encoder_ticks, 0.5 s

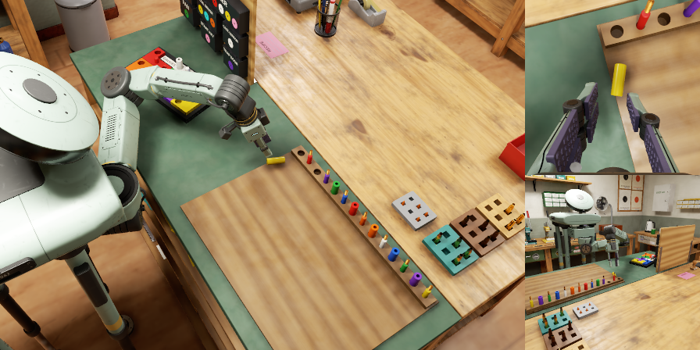R joints -67 98 60 124 -98 -94 -45, 660 9 984, 36 -9 -93, -25 -97 0, 35. Torso joints 593. Base. Camera 130 -726 2079, 35 48 -81, 84 -54 4
1282,3160,2730,3458,933,973,1536,35,593,0,0,2048

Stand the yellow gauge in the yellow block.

1269,3111,2738,3488,957,998,1621,35,593,0,0,2048
